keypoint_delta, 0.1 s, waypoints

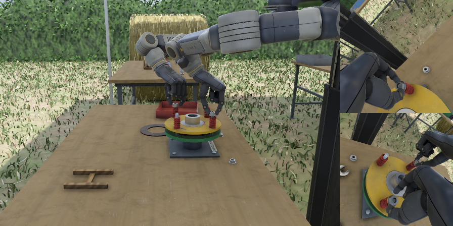R 20 265 1052, 0 100 0, 87 0 -50, 14, tips 15 26 124, 15 68 126, 7 43 74, -10 40 66, -21 39 59. L 140 266 935, 1 100 0, -98 1 17, 4, tips 15 -34 123, 15 -61 125, 7 -45 63, -11 -43 56, -22 -42 51. Base. Camera 424, 0 28 96, 100 1 0

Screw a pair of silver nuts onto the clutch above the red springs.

R499501500504500498496500502t500503500i500496500m500499500r500501500l500500500 L498501498504499499495499501t501490497i503515495m500500500r500500500l501501501 B500500500
